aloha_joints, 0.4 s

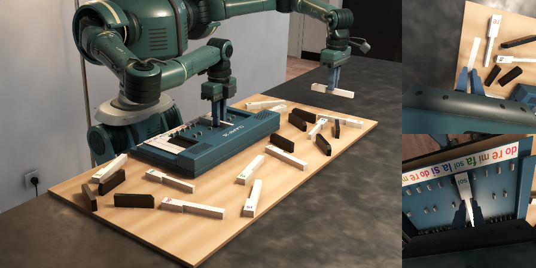R joints 78 24 -86 118 -101 95 -86, 338 -37 54, 1 0 -100, 1 100 0, 16. L joints 101 47 -105 81 -81 86 -150, 532 302 110, -1 1 -100, -4 -100 -1, 9. Torso joints 437. Base. Camera 1138 -1120 587, -57 72 -40, 78 62 -1
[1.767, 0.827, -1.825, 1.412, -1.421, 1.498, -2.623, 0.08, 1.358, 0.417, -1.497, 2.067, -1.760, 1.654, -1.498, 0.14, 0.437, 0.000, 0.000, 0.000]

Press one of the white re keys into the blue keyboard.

[1.768, 0.828, -1.825, 1.426, -1.422, 1.498, -2.610, 0.00, 1.367, 0.416, -1.487, 2.069, -1.745, 1.663, -1.494, 0.13, 0.437, 0.000, 0.000, 0.000]
